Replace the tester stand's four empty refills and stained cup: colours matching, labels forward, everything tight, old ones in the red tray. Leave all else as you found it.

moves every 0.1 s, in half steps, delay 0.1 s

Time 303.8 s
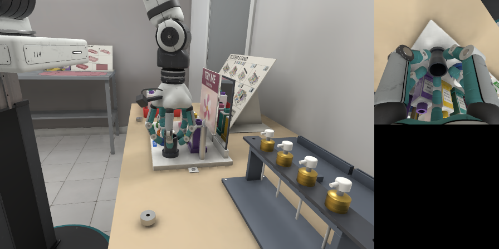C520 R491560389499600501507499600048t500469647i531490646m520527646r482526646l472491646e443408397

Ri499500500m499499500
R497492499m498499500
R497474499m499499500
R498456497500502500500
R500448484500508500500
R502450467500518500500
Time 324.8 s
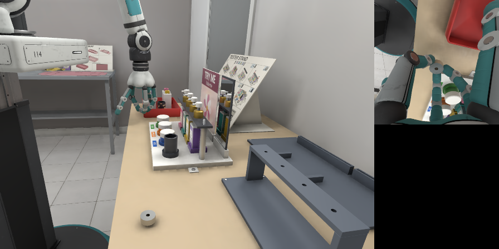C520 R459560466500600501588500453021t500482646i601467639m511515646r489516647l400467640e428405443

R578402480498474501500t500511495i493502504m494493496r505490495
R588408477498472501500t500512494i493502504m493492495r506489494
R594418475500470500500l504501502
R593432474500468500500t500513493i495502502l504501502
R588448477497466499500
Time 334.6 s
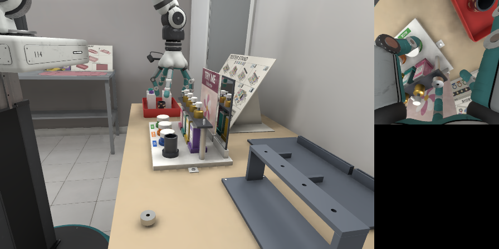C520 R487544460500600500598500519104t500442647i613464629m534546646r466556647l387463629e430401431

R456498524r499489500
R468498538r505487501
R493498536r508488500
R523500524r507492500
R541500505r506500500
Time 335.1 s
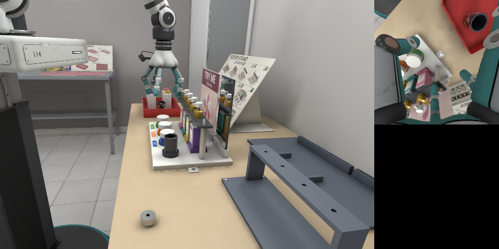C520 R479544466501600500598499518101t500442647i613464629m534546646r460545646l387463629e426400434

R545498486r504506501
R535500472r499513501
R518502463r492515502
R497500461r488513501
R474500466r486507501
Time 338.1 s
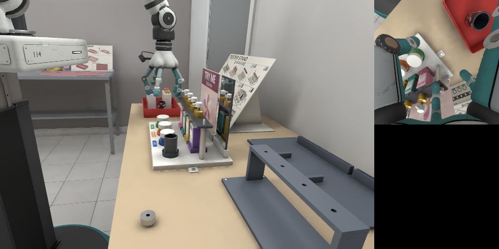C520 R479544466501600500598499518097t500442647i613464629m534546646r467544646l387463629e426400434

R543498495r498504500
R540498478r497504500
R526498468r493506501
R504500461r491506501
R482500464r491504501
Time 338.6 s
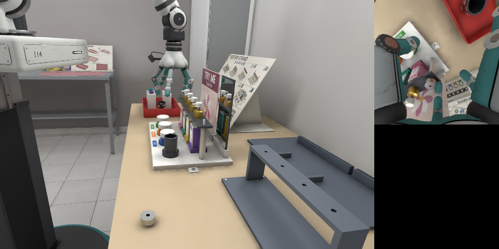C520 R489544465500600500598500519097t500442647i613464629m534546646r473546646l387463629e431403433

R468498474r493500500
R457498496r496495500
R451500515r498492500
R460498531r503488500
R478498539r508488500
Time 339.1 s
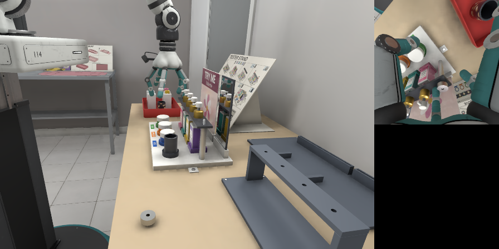C520 R483544460500600500598500518108t500442647i613464629m534546646r457556646l387463629e427400432

R509498532r508491500
R533500514r506498500
R544498494r504502500
R541498479r500507501
R526500468r495512501
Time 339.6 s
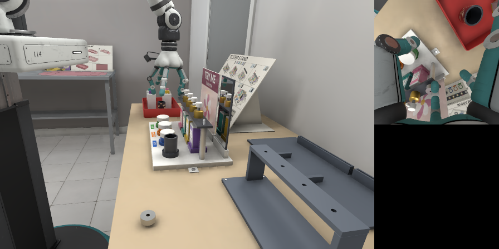C520 R485544467500600500598500518092t500442647i613464629m534546646r471537645l387463629e429402435

R506500460r489511502
R484500463r489510501
R467498473r487502501
R456498495r491496500
R454498516r497494500
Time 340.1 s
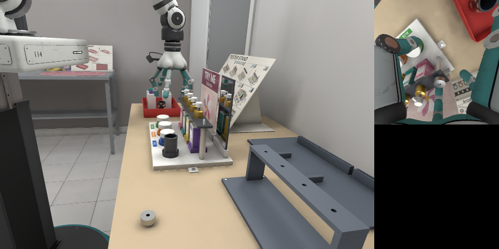C520 R486544460500600500598500519105t500442647i613464629m534546646r464556647l387463629e429401431

R463498532r502492500
R480498538r507491500
R510498531r509494500
R534500516r507497500
R545498495r504500500
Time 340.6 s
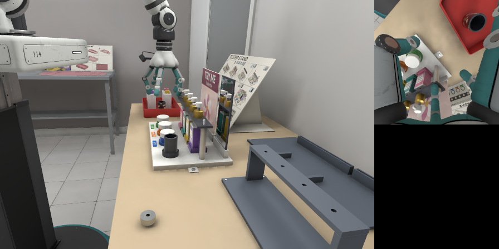C520 R480544467500600500598500518100t500442647i613464629m534546646r461545646l387463629e427401434

R543498479r501505501
R528500468r497512502
R512500464r489518503
R505492472r481523504
R505484484r474525504
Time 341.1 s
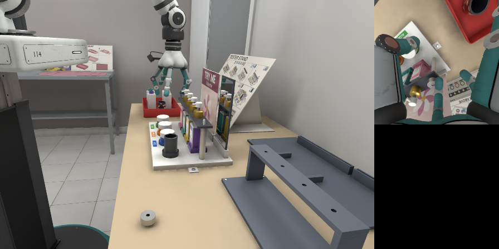C520 R488543463501600500598499519084t500442647i613464629m534546646r486532643l387463629e430402433

R506476490r468526503
R509472491r464528501
R505480488r464527498
Rr496500499
Rr509489501
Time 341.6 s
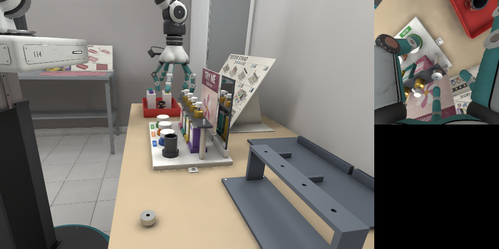C520 R489539461500600500598500519111t500442647i613464629m534546646r455560646l387463629e428400430

Rr513485502
Rr509490501
Rr501500500
R503498496t500503500m498497500r501500500
R508498493t500507500m495494500r502498500
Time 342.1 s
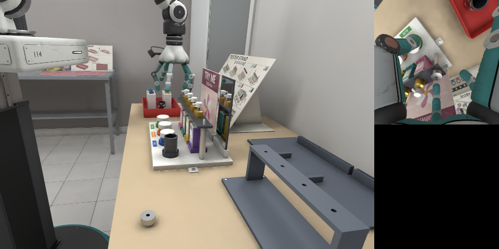C520 R489539461500600500598500518101t500442647i613464629m534546646r464548647l387463629e428400431

R511498491t500510500m494491500r505494500
R511498491500498500500t500511500m493490500r506492500
R511498491t500511500m493491500r507491500
R511498491t500512500m493491500r507490500
R511498491t500512500m493491500r507490500
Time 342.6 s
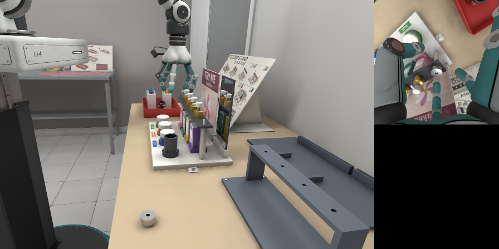C520 R492539460500600500598500519079t500455647i613464629m527536646r469542647l387463629e430401430

R511498491t500512500m493491500r507490500
R511498491t500511500m493491500r507490500
R512498493t500505500m497496500r507490500
R512498493500498500500t500504500m497496500r507491500
R513500491t500503499i499500501m499498499r501498499
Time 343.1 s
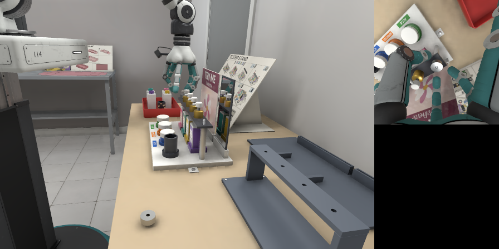C520 R495539458500600500598500519048t500471647i613464629m518525647r478530647l387463629e432402429

R509506491t500508497i496501503m496494498r502497498l502501502
R506514494t500501500i499500500m499498500r502498500l500500499
R501520497t500502499i499500500m499498499r503496499l501500500
R499520498t500505498i497501503m497496498r505493498l502501502
R499514498t500498501i502499499m501501501r500499500l498499499
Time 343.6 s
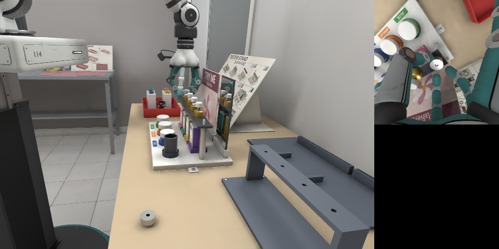C520 R498542457500600500598500520035t500476646i611464630m515521646r484522646l389464630e435404430

Rr499501501
Rt500494503m502503502
Rt500497501
Rt500500501
Rt500504500m498497500r502498500
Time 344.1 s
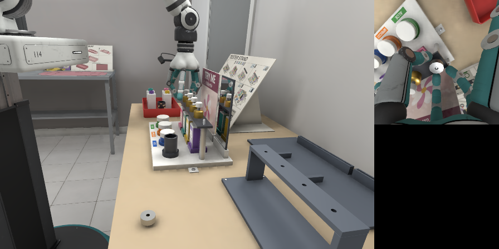C520 R498544457500600500598500520037t500473647i613463629m516521646r484521646l389464631e436405430

Rt500506500m497496500r503497500
Rt500506499r503496500
Rt500506500m497496500r503496500
Rt500506500m497496500r503496500
Rt500500499m497496500r503496500
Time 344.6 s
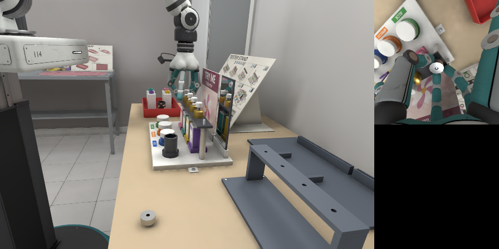C520 R498544457500600500598500520026t500480647i613463629m513517647r487518647l389464631e436405430

Rt500499499m500499500r503496500
Rt500504498m499498499r500499499
Rt500514495i498501502m495493496r504494496l501500500
Rt500521490i495502504m490487492r508489492l503501503
Rt500518490i493503506m491488492r507490493l506502505
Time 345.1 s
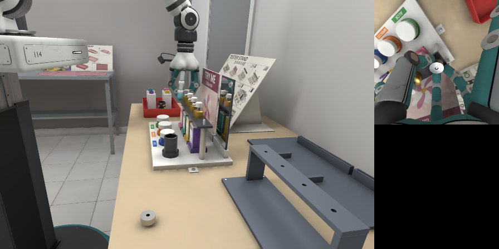C520 R498544457500600500598500520022t500481647i612463630m512516647r489515646l390464632e436405430

Rt500518490i494502505m491487491r508488492l506502505
R499498498500508500500t500519489i494502505m490485490r508487492l506502505
R497498499500520500500t500521487i494502505m489484489r509486491l506502504
R497496499502526499500t500522486i494502504m489483488r509485490l504501503
R498496501502528499500i494502504
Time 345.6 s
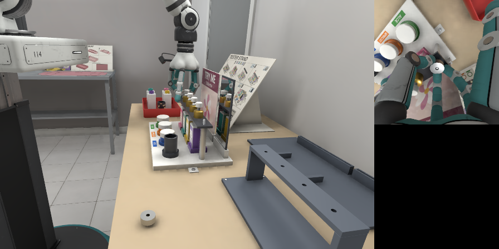C520 R498544457500600500599500511021t500482647i603467638m512515647r491516646l400467640e436405430

R500498500499530498500i495501503r508484490
R499496498499530498500t500522487i494502504m487485489r507483490l499500499
R499496498500530500500
R499496498500528500500t500519489i496501502m488489491r504484491
R498496497502520499500t500516491m489491493r502485493l502501501
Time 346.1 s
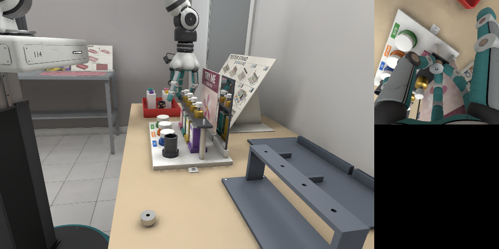C520 R498545457500600500599500484020t500483647i595469643m513513646r493517646l401468640e436405430

R498496496502510499500t500518490m487490492r502482492l504501502
Rt501520488i498501501m486489491r503480490l504502503
Rt501522487i497501501m485489490l504502502
Rt501521487m488488490r506481489l504501502
Rt500510495i499500500m493495496r503491496l501500500
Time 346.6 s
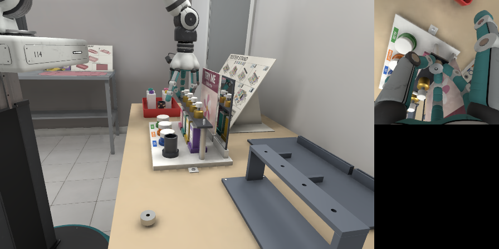C520 R498544457500600500597500477019t500483647i592470644m512512646r492517646l404469643e436405430

Rt500499500i503499499m501500500r501500500l497499498
Ri503499499r499500500l497499498
Rt500499500m500501500r499501500
hold
Rt500499499m500501499r498501499
Rt500495499i502499499m502505499r496504500l497499499
Rt500492498i511497493m503508499r494504500l491497494
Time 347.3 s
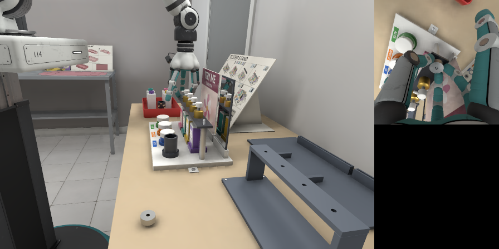C520 R498544457500600500597500477024t500480647i593470643m514514647r491519646l404469642e436405430

Rt500494500i513496492r494503501l488496492
R497498499t500497500i515495489m501504501r496501501
Rt500500501l491497493
Ri507498494l494498495
hold
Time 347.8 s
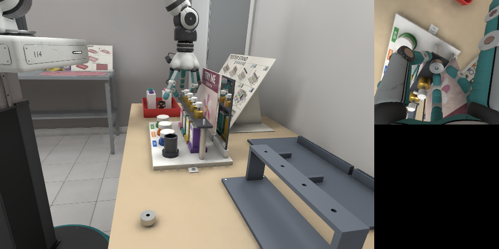C520 R498544457500600500597500477038t500473646i607465634m516521646r485522647l393465634e436405430

Rr500499500
Ri501499498
R498484497t500499500m500501500r499501500l499500499
R498462497
R493446488i504499496
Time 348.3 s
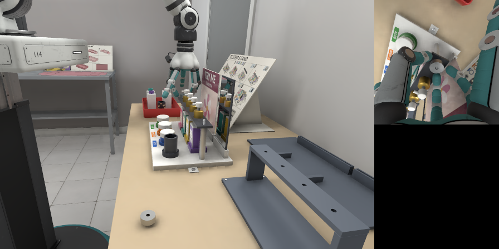C520 R498543457500600500597500477037t500473647i610464631m516521647r485522647l388464630e435405430

R487442477i504499496
R480450461500498500500
R474462441i504499496
R468474417500496500500
R461484396i504499496
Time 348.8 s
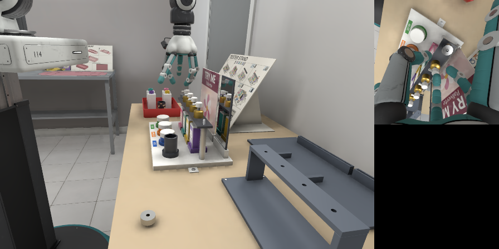C520 R495530449500600501598500478039t500472647i610464632m516522647r484523647l387464629e425397423

R460496383498494501500
R464508378498492501500
R470516375498492501500
R476518374498492501500
R485522374497490499500
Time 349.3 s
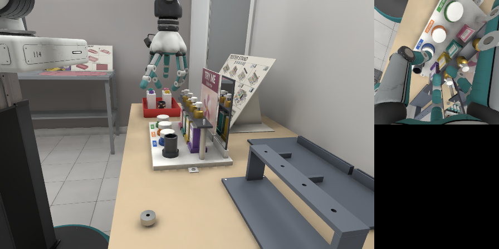C520 R486530421500600501599500483039t500472647i610464632m516522647r484523647l387464629e418392411

R491526372497488499500
R497528371498486501500
R503528373498486501500
R505532374497486499500
R508534374497484499500
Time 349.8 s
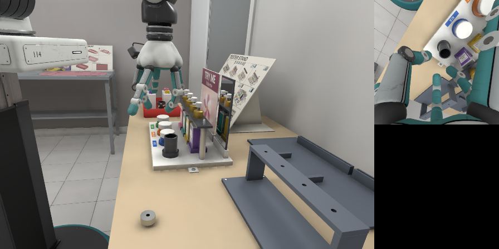C520 R484537383500600501600500495039t500472647i610464632m516522647r484523647l387464629e423395398

R508538374497482499500
R505542376497480499500
R501546378499478498500
R499552382499476498500
R495558395498476501500
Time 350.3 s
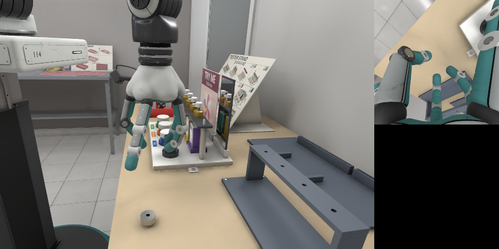C520 R486548350500600501599500513039t500472647i610464632m516522647r484523647l387464629e432405380

R492564415498480501500
R492560445497486499500
R494552473497492499500
R498534492
R500514500
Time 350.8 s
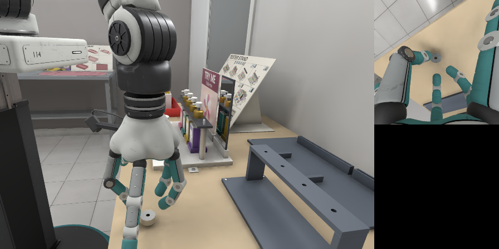C520 R485564330500600501596500528039t500472647i610464632m516522647r484523647l387464629e438418366

hold
hold
hold
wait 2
R499498503
hold
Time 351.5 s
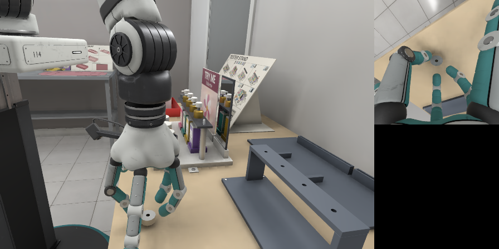C520 R485566330500600500596500529039t500472647i610464632m516522647r484523647l387464629e439419365

hold
R498502501
R498512501
R497522502
R496526500
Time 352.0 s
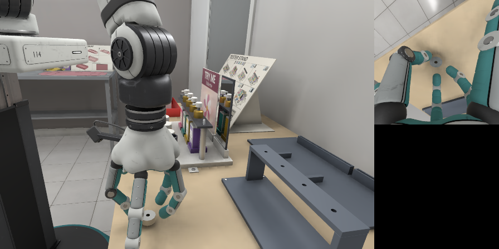C520 R485568331500600500596500529039t500472647i610464632m516522647r484523647l387464629e440420365

R497524499
R498514501
R498502501
hold
hold
Rt500504500i503499498m498497500r502497500
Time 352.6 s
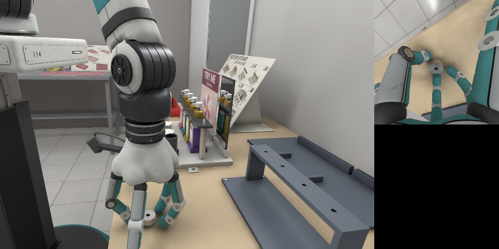C520 R485572331500600500596500529039t500472647i610464632m516522647r484523647l387464629e441423363

Rt500506500m497496500r503495500
Rm497496500
Rt500506500m497496500r503495500
Rt500506500m497496500r503495500
Rt500506500m497496500r503496500
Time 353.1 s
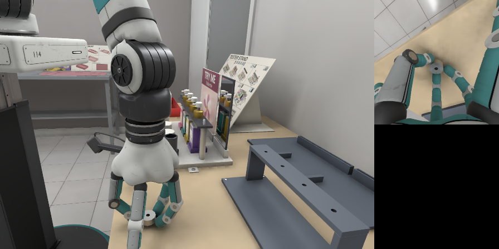C520 R485572331500600500596500529028t500479647i612464629m513518647r487518647l387464629e441423363

Rm497495500r504495500
R498500501t500502499m499499499r501498499
Rt500507496i499500502m497496497r504495497l502500501
Rt500512493i495502504m494493494r506492494l506502505
Rt500515492i494502505m492490494r508489493
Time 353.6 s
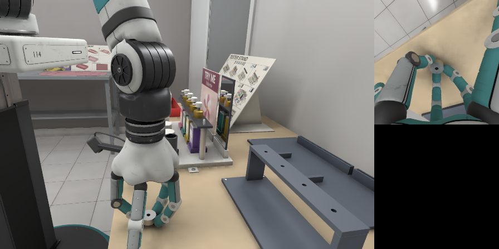C520 R485572331500600500596500529022t500482647i613463629m511515647r488516647l388464630e441423363

Ri492503507l506502505
R499488503i494502505l506502505
R500470504t500513493i496501503l506502505
R505450518l506502504
R511436537l506502504
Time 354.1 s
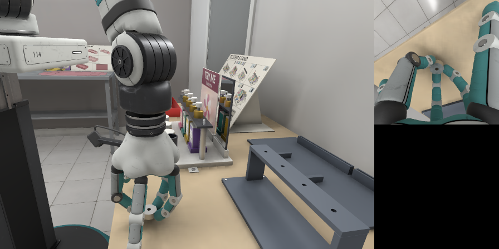C520 R485568331500600500596500528020t500483647i601467639m511515647r489515647l397467637e441421364

R522428556l507502504
R530420575500498500500i499500501l507502504
R536418585l507502504
R539422591m492491494l507502504
R542428593
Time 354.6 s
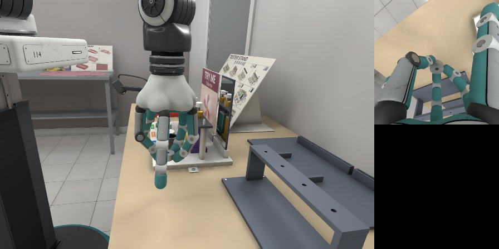C520 R493548350500600500596500529020t500483647i599468640m511515647r489515647l407470643e436408379

R545432594
R550440594502498499500
R553448596
R550464587503498501500
R544482572
